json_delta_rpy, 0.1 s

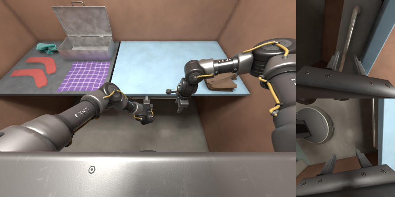R 454 -194 895, 0 0 -100, 100 0 0, 61. L 580 10 778, 93 0 -36, 36 0 93, 40. Base. Head 0 57. Camera 120 0 1506, 54 0 -84, 0 -100 0

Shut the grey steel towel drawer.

{"left": {"position": {"x": -16.3, "y": -0.4, "z": 5.5}, "grip": 0.42}}
